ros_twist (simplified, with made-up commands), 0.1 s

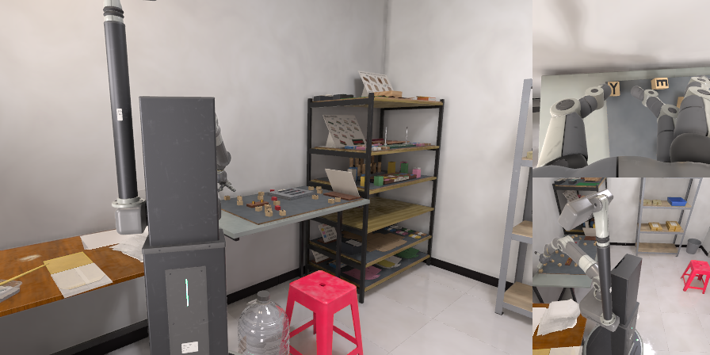R 917 -132 86, 59 15 -79, 31 -95 5, 34, tips 0 -30 176, 30 116 164, 0 27 178, -30 122 159. Base. Camera -1024 -47 491, 96 -21 -17, -21 -98 -1

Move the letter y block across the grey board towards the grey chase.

twist: {linear: {x: 0.017, y: 0.038, z: -0.034}, angular: {x: -0.04, y: -0.03, z: 0.15}}
gripper: {position: 0.033}
thumb: {thumb_x: 0.000, thumb_y: 0.000, thumb_z: 0.000}
index: {index_x: 0.000, index_y: 0.000, index_z: 0.000}
middle: {middle_x: 0.000, middle_y: 0.000, middle_z: 0.000}
ring: {ring_x: 0.000, ring_y: 0.000, ring_z: 0.000}
cmd_vel: {linear: {x: 0.000, y: 0.000}, angular: {z: 0.00}}
